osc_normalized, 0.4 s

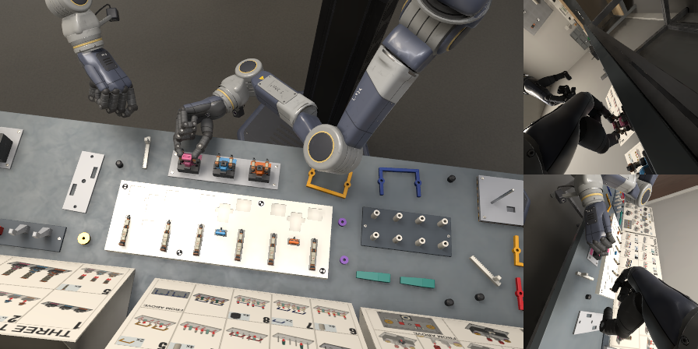R 505 -256 117, 58 9 -81, -11 99 3, 19, tips 16 23 107, 17 71 108, 6 44 74, -10 40 66, -21 39 60. L 461 -85 59, 88 48 2, -48 88 0, 8, tips 15 -30 124, 15 -63 125, 7 -45 63, -10 -43 56, -22 -42 51. Base. Camera 705 274 1006, -30 -19 -93, -60 80 2

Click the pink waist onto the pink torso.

[0.000, 0.000, 0.000, 0.000, 0.000, 0.000, 0.60, 0.000, 0.000, 0.000, 0.000, 0.000, 0.000, 0.000, 0.000, 0.000, 0.000, 0.000, 0.000, 0.000, 0.000, 0.000, -0.006, 0.000, -0.013, 0.000, 0.000, 0.000, 1.00, 0.000, 0.000, 0.000, 0.000, 0.000, 0.000, 0.000, 0.000, 0.000, 0.000, 0.000, 0.000, 0.000, 0.000, 0.000, 0.000, 0.000, 0.000]
